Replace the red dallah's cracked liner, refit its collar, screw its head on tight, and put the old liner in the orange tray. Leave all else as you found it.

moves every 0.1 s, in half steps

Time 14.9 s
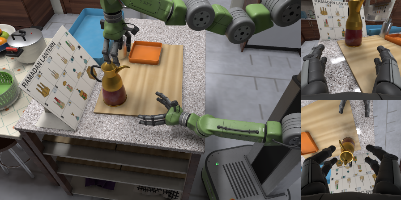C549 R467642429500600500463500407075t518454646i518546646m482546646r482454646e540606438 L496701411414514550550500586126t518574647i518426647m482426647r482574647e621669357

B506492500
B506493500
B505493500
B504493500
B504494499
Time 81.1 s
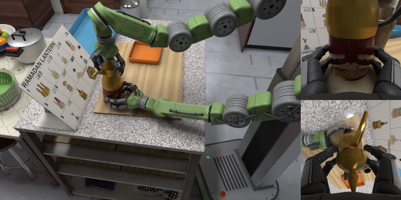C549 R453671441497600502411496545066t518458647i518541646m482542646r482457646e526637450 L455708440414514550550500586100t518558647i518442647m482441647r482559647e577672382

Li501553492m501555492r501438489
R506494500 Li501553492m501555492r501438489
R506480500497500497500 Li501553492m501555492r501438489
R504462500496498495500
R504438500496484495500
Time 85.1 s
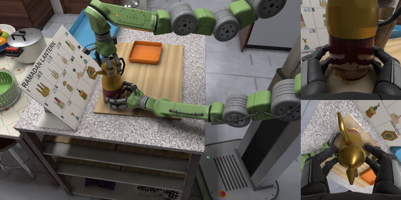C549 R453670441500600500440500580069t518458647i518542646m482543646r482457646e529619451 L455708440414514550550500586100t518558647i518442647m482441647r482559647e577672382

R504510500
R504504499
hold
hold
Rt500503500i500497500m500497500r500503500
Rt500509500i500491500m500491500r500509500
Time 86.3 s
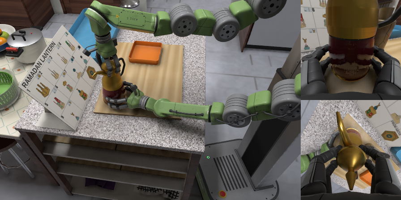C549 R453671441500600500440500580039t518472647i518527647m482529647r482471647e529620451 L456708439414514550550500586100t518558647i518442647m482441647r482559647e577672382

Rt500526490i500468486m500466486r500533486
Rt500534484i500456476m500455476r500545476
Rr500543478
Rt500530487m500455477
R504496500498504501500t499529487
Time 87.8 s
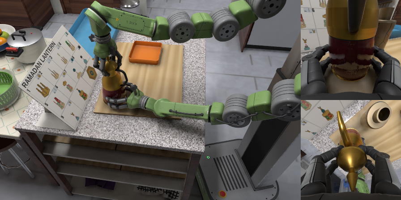C549 R453671441500600500572499569032t519477645i518525646m482527646r482475645e527627451 L455708440414514550550500586100t518558647i518442647m482441647r482559647e577672382

R506496498499604503500
R506496498501606502500
R506496498500604500500
R506496498498604501500
R506496498499604503500
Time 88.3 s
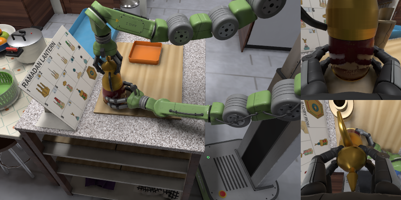C549 R453671442501600500599499484032t519477645i518525646m482527646r482475645e527631451 L455708440414514550550500586100t518558647i518442647m482441647r482559647e577672382

R506496498501604502500
R506496498501604502500
R505496496501604502500
R505496496500604500500
R505496496500602500500
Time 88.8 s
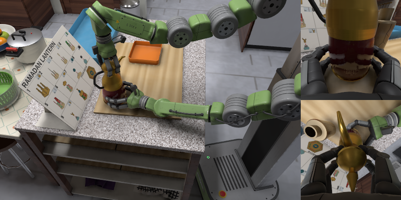C549 R453671441500600500546499411032t519477645i518525646m482527646r482475645e526633451 L455708440414514550550499586100t518558647i518442647m482441647r482559647e577672382

R504496499501592502500
R505496496501580502500
R505496496502566499500
R503496497502554499500
R504496499500542500500
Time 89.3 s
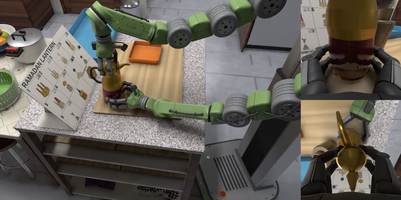C549 R453672441500600500482500402032t519477645i518525646m482527646r482475645e526634451 L455708440415514551551499586100t518558647i518442647m482441647r482559647e577672382

R506496498501534502500
R506496498501528502500t499528488i501457476m501455476r501541479
R505496496500524500500
hold
R503496497500510500500
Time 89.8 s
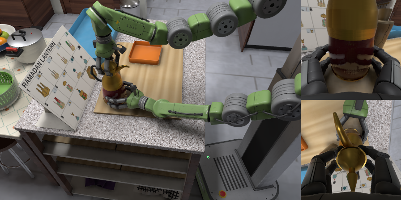C549 R453672442500600500463500407033t518476645i518525646m482527646r482475645e526634451 L455708440416514553553499585100t518558647i518442647m482441647r482559647e576671382

hold
hold
R504498499500500500500
hold
hold
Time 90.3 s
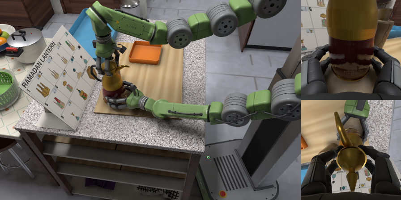C549 R453672442500600500465500406032t518476645i518525646m482527646r482475645e526634451 L455708440416514553553499585100t518558647i518442647m482441647r482559647e576671382

hold
Rt500525490i500463481m500461481r500536483
Rt500511497i500483495m500482495r500516496
Rt500499500i500500501m500500501r500500501
Rt500499500i500501500m500501500r500499500
Rt500499500i500502500m500502500
Ri500502499m500502499r500500499 Lt500470499m500554492
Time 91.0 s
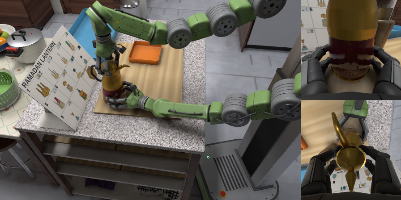C549 R453672442500600500463500407039t518472646i518527646m482529647r482471646e526634451 L455708440415514551552499585100t518558647i518442647m482441647r482559647e576671382

Rt500498500i500504500m500504500r500498500
Rt500490500i500512500m500509500r500490500
Rt500483500i500516500m500513500r500483500
Ri500512500m500510500r500486500
Rt500494500i500506500r500494500
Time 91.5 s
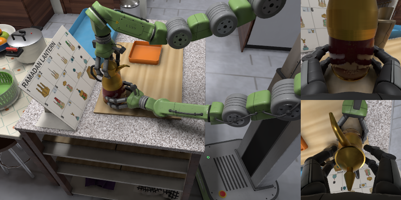C549 R453672442500600500463500407069t518457646i518542646m482541646r482457646e526634451 L455708440415514550551500586100t518558647i518442647m482441647r482559647e577672382

hold
R506496500t500502500
R507480497500506500500
R507460495
R507434495500504500500
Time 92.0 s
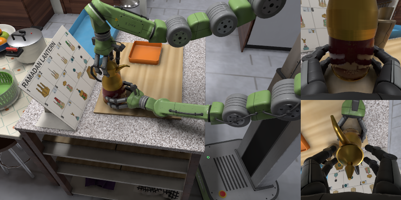C549 R453667441500600500460500408070t518457646i518543646m482542646r482456646e525632451 L455708440415514550551500586100t518558647i518442647m482441647r482559647e577672382

R506416498
R506404504
R505402513
R498414539e498404522
R491438570e497416537
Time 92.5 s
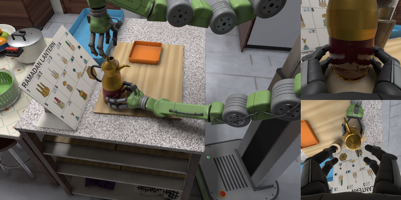C549 R452645447500600500460500408070t518457646i518543646m482542646r482456646e525611453 L455708440415514550551500586100t518558647i518442647m482441647r482559647e577672382

R487482589e493454548
R484524592e488500547
R489562577e490542540
R495584560e497566531
R503594546
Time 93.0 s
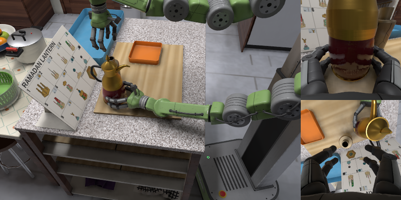C549 R449657467501600500460500408070t518457646i518543646m482542646r482456646e523612464 L455708440415514550550500586100t518558647i518442647m482441647r482559647e577672382

R507590540
R508574527
R508554514
R506528504
hold
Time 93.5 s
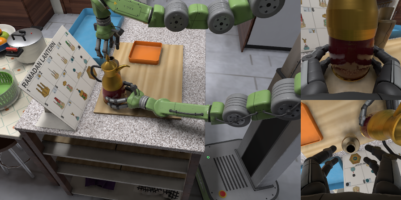C549 R449672472500600500460500408070t518457646i518543646m482542646r482456646e525625467 L455708440414514550550500586100t518558647i518442647m482441647r482559647e577672382

R504498499501500502500
hold
Rt500502500i500498500m500498500r500502500 Lt500474500i500545495m500546496r500446494
R506508498t500508500i500493500m500493500r500508500 Lt500489501i500519501m500520501r500477501
R506524498t500512500i500488500m500488500r500512500 Lt500501500i500499500m500499500r500501500
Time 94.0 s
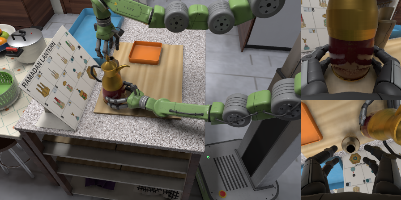C549 R449673473500600500460500408061t518462646i518539646m482539646r482461646e525626467 L455708440414514550550500586101t519559647i518442647m482441647r482560647e577672382

R506536498t500512500i500488500m500488500r500512500 Lt500501500
R504540499t500502500i500496500m500496500r500504500 Lt500501500i500498500m500498500r500501500
R504536499t500512498i500482496m500482496r500518496 Lt500501500i500498500m500498500r500501500
R506530498t500503500i500497500m500497500r500503500 Lt500504500i500496501m500496501r500503501
R504516499t500509498i500487497m500487497r500513497 L516496492t500510499i500490500m500490500r500511500
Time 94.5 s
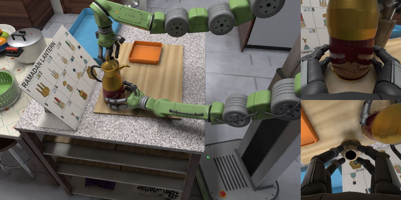C549 R449682472500600500460500408033t518475646i518524645m482523645r482476645e526631467 L456708440414514550550500586111t519564647i518437647m482435647r482565647e577672382

Rt500497501i500505502m500505502r500495502 L533496481t500511500i500490500m500491500
L560494466t500507499r500505499
L579486456t500502500m500499500
L588478451r500499500
L584470452
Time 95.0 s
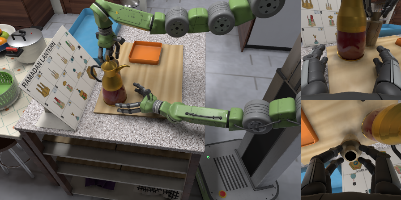C549 R449683472500600500460500408039t518472646i518528647m482527647r482472647e526632467 L472705430414515550550500587126t519572647i518428647m482428647r482572647e593672375

L566470461
L547476473
L525486486
hold
R504498499
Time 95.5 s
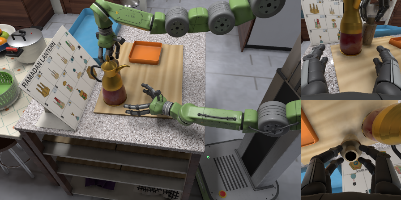C549 R449683473500600500460500408039t518472646i518528647m482527647r482472647e526631467 L480701425414514550550500586126t519572647i518428647m482428647r482572647e604670371

hold
Rt500501500i500498500m500498500r500502500
Rt500504500i500495500m500495500r500505500
Ri500495500m500495500
Rt500504500i500495500m500495500r500505500
Rt500504500i500495500m500495500r500505500
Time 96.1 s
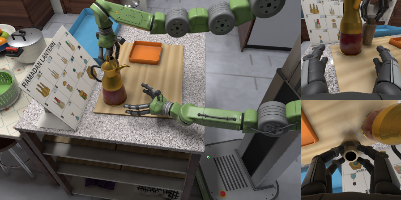C549 R449683472500600500460500408031t518476646i518523647m482523647r482477647e526632467 L480701425414514550550500586126t519572647i518428647m482428647r482572647e604670371

Rt500504500i500495500m500495500r500505500
Rt500504500i500495500m500495500r500505500
Rt500504500i500495500m500495500r500505500
Rt500504500i500495500m500495500r500505500
Rt500504501i500494500m500497500r500505500
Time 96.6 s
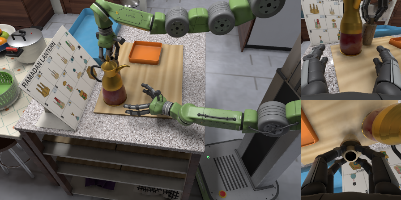C549 R449683472500600500460500408018t518482646i518517647m482516647r482483647e526632467 L480701425414514550550500586126t519572647i518428647m482428647r482572647e604670371

Rt500501500i500497499m500497499r500502499
Rt500505498i500491496m500489496r500509496
Rt500510495i500484492m500482492r500517492
Rt500513494i500481491m500479491r500520491
Rt500511495i500484493m500484493r500516493
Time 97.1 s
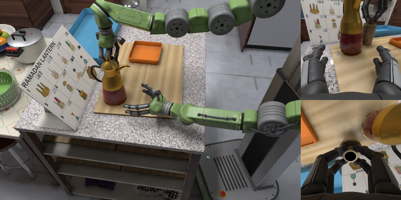C549 R449683473500600500460500408011t519485645i518513645m482512646r482486646e526632467 L480701425414514550550500586126t519572647i518428647m482428647r482572647e604670371

Rt499507497i500488495m500488495r500512495
hold
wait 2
R504484499
R506468500
R518456514
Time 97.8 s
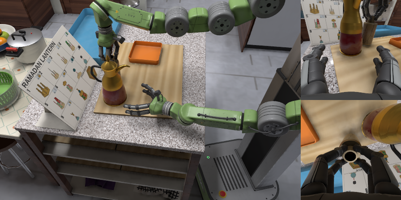C549 R449680473500600500460500408011t519485645i518513645m482512646r482486646e526631467 L480702425414514550550500586126t519572647i518428647m482428647r482572647e604670371

R535454534r500514495
R552458557t499509497i500486494m500486494r500516494
R563464574t499510496i500484493m500484493r500518493 L504496499
R570474580t499511496i500483493m500483492r500518492
R571478582r500518492
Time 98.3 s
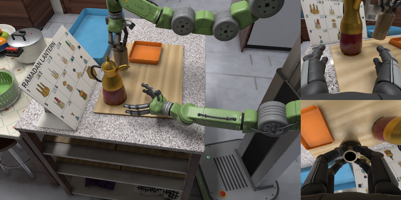C549 R462671487499600500460499408011t519486645i518512645m482512646r482486646e535634474 L480701425414514550550500586126t519572647i518428647m482428647r482572647e605670371

R573484581
R573486581
R573492583
R571496584
R571502584
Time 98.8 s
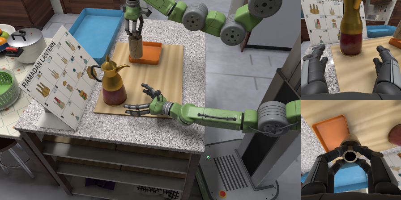C549 R480669508499600500460499408010t519486646i518512646m482512646r482486646e548634483 L480701425414514550550500586126t519572647i518428647m482428647r482572647e604670371

R571506582
R558520565
R542536546
R521544522
R509540507
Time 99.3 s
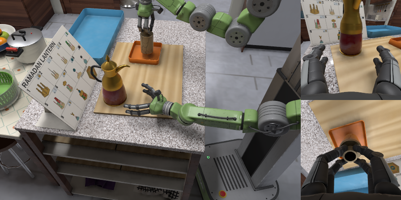C549 R492676523500600500460499408010t519486646i518512646m482512646r482486646e556640488 L480701425414514550550500586126t519572647i518428647m482428647r482572647e604670371

R504532499
R503522497
R503510497
hold
R504498499
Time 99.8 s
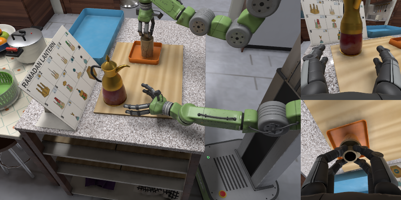C549 R492682523500600500460500408010t519486646i518512646m482512646r482486646e556645488 L480701425414514550550500586126t519572647i518428647m482428647r482572647e604670371

hold
Ri500483492
Rt499506497i500489495m500489495r500512495
Rt499495500i500504499m500504499r500498499
Rt499485501i500516501m500516501r500486501
Rt500484501i500519501m500519501r500483501
Rt500488501i500517501m500517501r500483501
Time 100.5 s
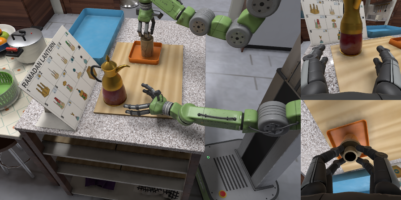C549 R492682523500600500460500408035t518473646i518524646m482524646r482476646e556645488 L480701425414514550550500586126t519572647i518428647m482428647r482572647e604670371

Rt500495500i500508500m500508500r500492500
Rt500499500i500502500m500502500r500498500
hold
R502482499
R502460499e498462501 Le498502501
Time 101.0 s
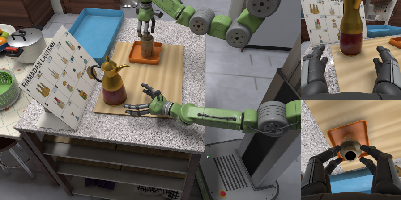C549 R492680523500600500460500408047t518469647i518532646m482531646r482469647e556644488 L480701425414514550550500586126t519572647i518428647m482428647r482572647e604670371

R502432499
R503414497
R505420496
R503438497
R504466499
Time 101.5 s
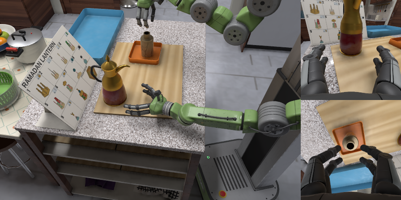C549 R492663523500600500460500408047t518469647i518531646m482531646r482469647e556629488 L480701425414514550550500586126t519572647i518428647m482428647r482572647e604670371

hold
hold
hold
hold
R503496497
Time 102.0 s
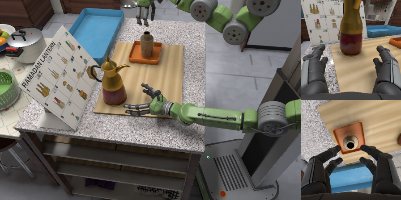C549 R492662523500600500460500408047t518469647i518531646m482531646r482469647e556627488 L480701425414514550550500586126t519572647i518428647m482428647r482572647e604670371

hold
hold
R502498499
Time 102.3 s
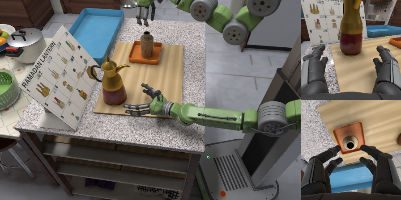C549 R492662523500600500460500408047t518469647i518531646m482531646r482469647e556627488 L480701425414514550550500586126t519572647i518428647m482428647r482572647e604670371

hold
hold
hold
hold
hold
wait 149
done
